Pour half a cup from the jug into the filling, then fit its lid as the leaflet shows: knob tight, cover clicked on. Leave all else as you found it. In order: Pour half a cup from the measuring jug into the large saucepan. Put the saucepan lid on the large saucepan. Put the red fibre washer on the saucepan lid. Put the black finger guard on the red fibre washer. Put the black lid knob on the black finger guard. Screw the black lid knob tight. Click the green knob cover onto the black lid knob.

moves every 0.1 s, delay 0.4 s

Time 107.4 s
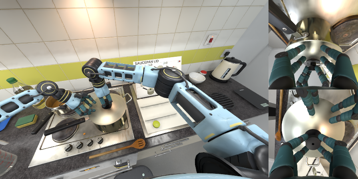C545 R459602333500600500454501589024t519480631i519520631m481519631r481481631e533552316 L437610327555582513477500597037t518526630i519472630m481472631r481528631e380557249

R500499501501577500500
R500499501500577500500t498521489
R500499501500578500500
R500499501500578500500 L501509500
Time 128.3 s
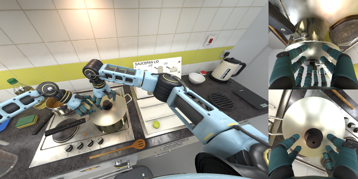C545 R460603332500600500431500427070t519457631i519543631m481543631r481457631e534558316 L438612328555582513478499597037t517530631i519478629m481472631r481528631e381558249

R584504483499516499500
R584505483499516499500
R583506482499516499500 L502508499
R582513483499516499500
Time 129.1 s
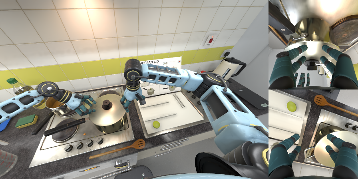C545 R502599324499600502414500450070t519457631i519543631m481543631r481457631e578559316 L437611328555582513478499597037t517530631i519478629m481472631r481528631e381558249

R539564491499508498500
R528556493499506499500
R519544495
R512528497500502500500
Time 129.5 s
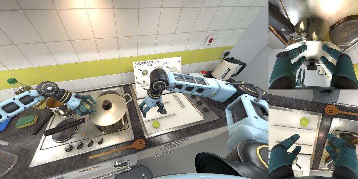C545 R526609320498600502407499464070t519457631i519543631m481543631r481457631e601561303 L437611328555583513478499597037t517530631i519477629m481472631r481528631e380558249

hold
hold
hold
hold
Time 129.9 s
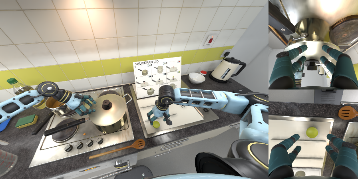C545 R537628317500600501404500472070t519457631i519543631m481543631r481457631e609564294 L437612328555583513478499597037t517530631i519478629m481472631r481528631e380558249

hold
hold
R499500500
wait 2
R498510499500501500500t500503500i500497500m500498500r500503500
R496519499t500505500i500495500m500495500r500506500
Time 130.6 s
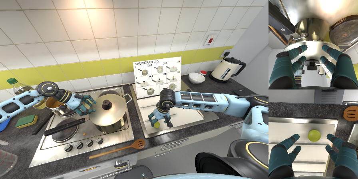C545 R538632317500600501404500472070t519457631i519543631m481543631r481457631e610564293 L437612328555583513478499597037t517530631i519478629m481472631r481528631e380558249

R496524499500502500500t500505500i500495500
R497522499t500505500i500495500m500495500r500505500
R499519499t500505500i500495500m500495500r500505500
R499516499500500500500t500505500i500495500m500495500r500505500
R499511500t500505500i500495500m500495500r500505500
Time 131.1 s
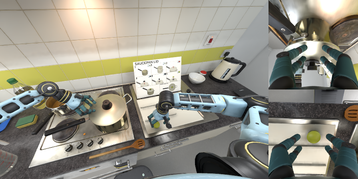C545 R538635317500600501404500473064t519460631i519540631m481541631r481461631e609565294 L437612328555583513478499597037t517530631i519478629m481472631r481528631e380558249

Rt500505500i500495500m500495500r500505500
Rt500505500i500495500m500495500r500505500
R500500500t500505500i500495500m500495500r500505500
Rt500505500i500495500m500495500r500505500
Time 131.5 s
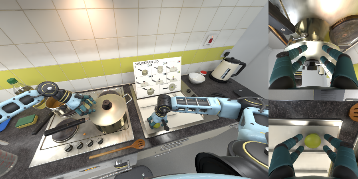C545 R537641317500600500403500474052t519466631i519535631m481535631r481466631e608568294 L437612328555583513478499597037t517530631i519478629m481472631r481528631e380558249

Rt500505500i500495500m500495500r500505500
Rt500505500i500495500m500495500r500505500
Rt500505500i500495500m500495500r500505500
Rt500505500i500495500m500494500r500505500
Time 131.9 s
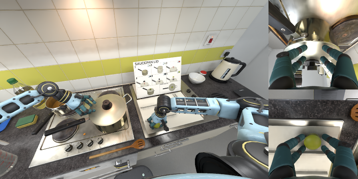C545 R537642317500600500403500474041t519472631i519529631m481530631r481471631e608569294 L437612328555583513478499597037t517530631i519477629m481472631r481528631e380558249

Rt500500499i500499500m500499500r500505500
Rt500509497i500486496m500485496r500514496
Rt500519492i500471488m500471487r500527488
Rt500523491i500466484m500465483r500532484
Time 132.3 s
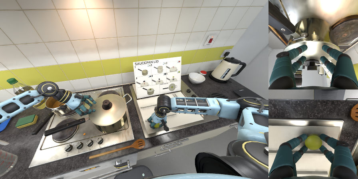C545 R537642317500600500403500474031t519477631i519525631m481525631r481476631e608569294 L437612328555583513478499597037t517530631i519477629m481472631r481528631e380558249

Rt500517493i500473488m500472487r500526488
Rt499516494m500473488
Rt499516494i500473488m500472488r500527488
Rt499517494i500472488m500471487r500528487
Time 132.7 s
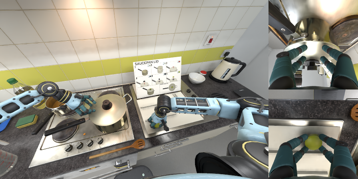C545 R537642317500600500403500474025t519480630i519522631m481522631r481479631e608569294 L437612328555583513478499597037t517530631i519477629m481472631r481528631e380558249

hold
Rt499518493i500471486m500470486r500529486
Ri500470486m500469486
R500496500t499519493i500469485m500468485r500531485
R500488500t499519492m500467484r500531484
R499481500t499520492i500468484m500467483r500532483
R498476500m500466483r500533483
R496470500t498521491i500465482m500464481r500535481
R492462501t498522490i501464480m501463480r501536480
R488451503
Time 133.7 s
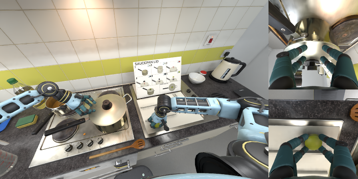C545 R537641317500600501403500474024t520481630i519521631m481522631r481479631e608568294 L437612328555583513478499597037t517530631i519477629m481472631r481528631e380558249

R483441503i501464480m501463479
R478434504
R471432505e473485529
R461437507499500500500
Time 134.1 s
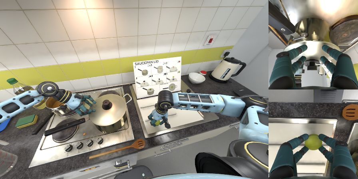C545 R536632317500600501403500474024t520481630i519521631m481522631r481480631e608566294 L437612328555583513478499597037t517530631i519477629m481472631r481528631e380558249

R450446510
R439459512
R430473513e432486538
R426486513e427484532
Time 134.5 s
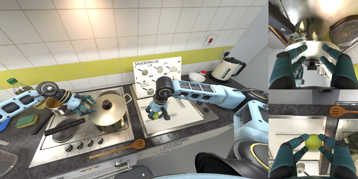C545 R530612318500600501403500474024t520481630i519521630m481522631r481479631e604562300 L437612328555583513478499597037t517530631i519478629m481472631r481528631e380558249

R424494514
R424499514
R426501514
R431503512
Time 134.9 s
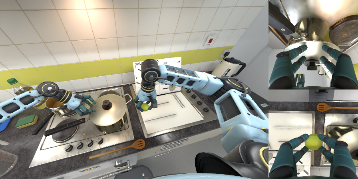C545 R512597322500600500403500474024t520481630i519521630m481522631r481479631e586559313 L437612328555583513478499597037t517530630i519477629m481472631r481528631e380558249

R439504511501500501500
R446505510i501464480m501463479r501536479
R450506510i501464480m501463479r501536479
R456506508i501464480m501463479r501536479
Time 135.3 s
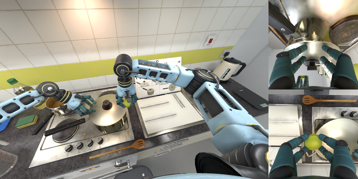C545 R488596326501600499403501474024t520481630i519521630m481522631r481479631e563555320 L437612328555583513478499597037t517530630i519477629m481472631r481528631e381558249

R464506507i501464480m501463479r501536479
R474505505i501464480m501463479r501536479
Ri501464480m501463479r501536479
Ri501464480m501463480r501536479
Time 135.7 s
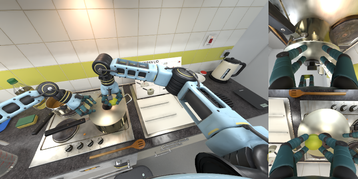C545 R470597330501600499403501474024t520481630i519521630m481522631r481480631e544554319 L437612328555582513478499597037t517530630i519477629m481472631r481528631e381558249

Ri501464480m501463480r501536479
Rt498522491i501464480m501463480r501536479
Ri501464480m501463480r501536479
Ri501464480m501463480r501536479
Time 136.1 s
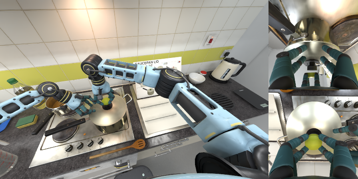C545 R460598332501600499403501474024t520481630i519521630m481522631r481480630e534553316 L437612328555582513478499597037t517530630i519477629m481472631r481528631e381558249

Ri502464480m502463479r502536479
Ri502464480m502463479r502536479
Ri502464480m502463480r502536479
R501500500i502464480m502463480r502536479
Ri502464480m502463480r502536479
Ri502464480m502463480r502536479
Ri502464480m502463480r502536479
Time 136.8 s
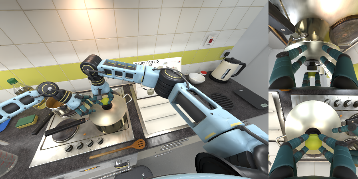C545 R460599332500600500403500474024t519481630i519521630m481522631r481480630e534553316 L437612328555582513478499597037t517530631i519477629m481472631r481528631e381558249

Ri502464480m502463480r502536479
R501501500i502464480m502463480r502536479
Ri502464480m502463480r502536479
R502503500i502464480m502463480r502536479
R502504500i502464480m502463480r502536479
R501506500i502464480m502463480r502536479
R501507500i502464480m502463480r502536479
R500507500i502464480m502463480r502536479
R501506500i502464480m502463480r502536479
R501506500t498521491i502464480m502463480r502536479
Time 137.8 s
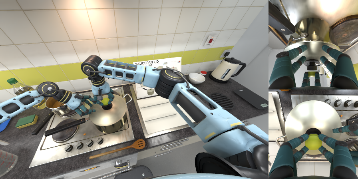C545 R460599332500600500403500474024t519481630i519521630m481522631r481480630e534554316 L437612328555582513478499597037t517530631i519477629m481472631r481528631e381558249

R501506500i502464480m502463480r502536479
R501506500i502464480m502463480r502536479
R501505500i502464480m502463480r502536479
R501500500i502464480m502463480r502536479
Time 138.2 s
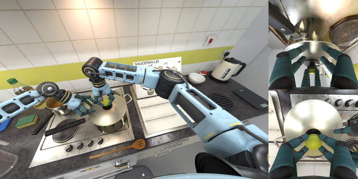C545 R460601332500600500403500474024t519481630i519521630m481522631r481480630e534555316 L437612328555582513478499597037t517530631i519477629m481472631r481528631e381558249

Ri502464480m502463479r502536479
Ri502464480m502463479r502536479
Ri502464480m502463479r502536479
Ri502464480m502463480r502536479
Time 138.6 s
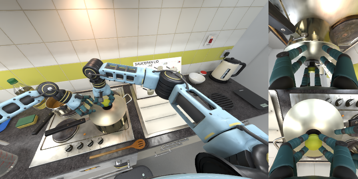C545 R460603332500600500403500474024t519481630i519521630m481522631r481480630e535555317 L437612328555582514478499597037t517530631i519478629m481472631r481528631e381558249

Ri502464480m502463479r502536478
Ri502464480m502463479r502536478
R500503500i502464480m502463479r502536478
R500506500i502464480m502463479r502536479
R500509500i502464480m502463479r502536479
R501510500i502464480m502463479r502536479
R501511501i502464480m502463480r502536479
R501511501t499523489i500465481r500536480
R501511500
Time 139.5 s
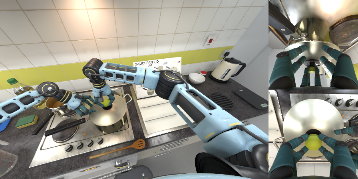C545 R460602332500600500403500474024t519481630i519521630m481522631r481480630e534555316 L437612328555582513478499597037t517530631i519478629m481472631r481528631e381558249

hold
R501511500
R501511500
R501512500
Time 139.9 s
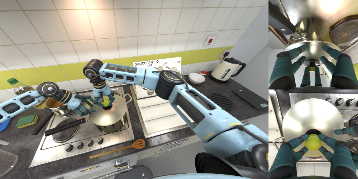C545 R460603332500600500403500474023t519481630i519521630m481522630r481480630e534556317 L437612328555582514478499597037t517531631i519478628m481472631r481528631e381558250

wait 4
R501507500
R501502500
R500499500
R500498500
R501498500
hold
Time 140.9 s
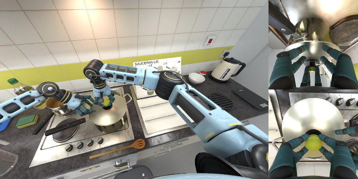C545 R460604332499600501403500474022t520482629i519521630m481522630r481480630e534556317 L437612328555582514478499597037t517531631i519478628m481472631r481528631e380558250

hold
L502508498
hold
hold
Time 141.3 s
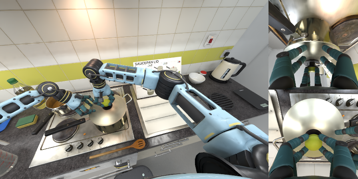C545 R460603332500600500403500474023t520482629i519521630m481522631r481480630e534555316 L437612328555582513478499597037t517530630i519477629m481472631r481528631e381558249

R501500500t499511496i500481493m500480493r500519493
R501501500t500501500i500499500m500501500r500499500
Rt500498500i500502500m500502500r500498500
R501499500t500496500i500504500m500504500r500496500
R501490500t499489500i500510500m500510500r500490500
R502477500t499481501i500516500m500516500r500483500 L502506498
R508462500500498500500t499485501m500512500r500486500 L499497497
R517453499500496500500t499493501i500507500m500506500r500492501 L494485496
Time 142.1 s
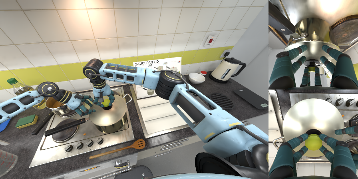C545 R460603332500600500403500474028t520479630i519524631m481525631r481477630e535555316 L437612327555582513478499597037t517530631i519477629m481472631r481528631e381558249

R535456497500491500500m500501500e532475508 L485469491
R552465495500487500500e551473509 L478454485t501501500i500496501m500498500r500502500
R566475494500484500500r500501500e563476508 L470452474
R571481494499483499500e565484504 L465456466
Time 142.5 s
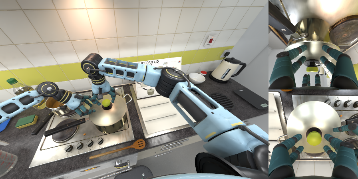C545 R461595331500600500404500473059t519462631i519538631m481538631r481463630e535553316 L437612327555582513478500598038t518530631i519476629m481472631r481528631e381557248

R569484495499483499500e563483498 L461462461
R562487495499484499500e558487494 L461468461
R550490496499487499500 L467475467
R537493496499491499500 L475481475
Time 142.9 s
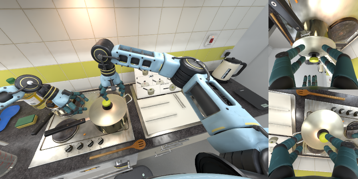C545 R477583330499600501408500460060t518462631i519538631m481538631r481462631e549544319 L430598321555582513477499597043t519530631i519471631m481471631r481530631e378554242

R523496498 L486488485
R512499499499497499500
R505500499499499499500
hold
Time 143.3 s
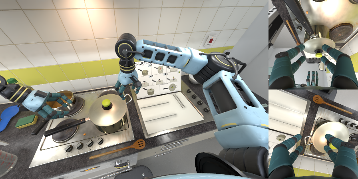C545 R496579329499600501416500446060t518462631i519538631m481538631r481462631e569540318 L417589310556582514477499597044t519530631i519470631m481470631r481530631e375551229

hold
hold
R502500499
hold
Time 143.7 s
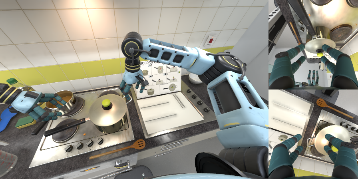C545 R499579329500600500418500443060t518462631i519538631m481538631r481462631e574540317 L415586308556582513478500597044t519530631i519470631m481470631r481530631e375550225

R503500499 L502500499
hold
hold
hold
hold
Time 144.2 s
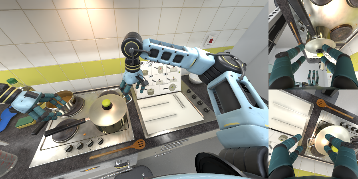C545 R500579329500600500418500443060t518462631i519538631m481538631r481462631e574540317 L415586308556582513478500597044t519530631i519470631m481470631r481530631e375550225

hold
hold
hold
hold
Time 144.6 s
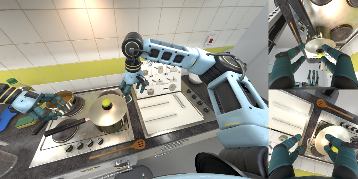C545 R500579329500600500418500443060t518462631i519538631m481538631r481462631e574540317 L415587308556582513478500597044t519530631i519470631m481470631r481530631e375550225

hold
hold
hold
hold
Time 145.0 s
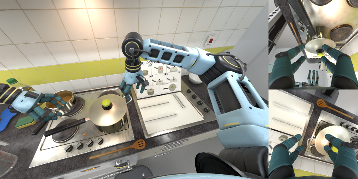C545 R500579329500600500418500443060t518462631i519538631m481538631r481462631e574540317 L415587308556582513478500597044t519530631i519470631m481470631r481530631e375550225

done
